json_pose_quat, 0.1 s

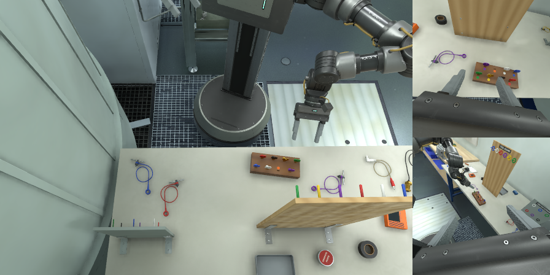R 389 -115 455, 35 79 -50, 90 -14 41, 110. L 501 388 148, 71 18 -68, 25 -97 1, 70. Base. Camera 1018 204 1059, -38 -15 -91, -38 93 1
{"right": {"position": [0.389, -0.115, 0.455], "rotation": [0.165, -0.588, -0.634, -0.473], "gripper": 0.110}, "left": {"position": [0.501, 0.388, 0.148], "rotation": [0.047, -0.908, -0.117, -0.400], "gripper": 0.070}, "base": [0.000, 0.000, 0.000]}

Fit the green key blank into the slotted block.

{"done": true}
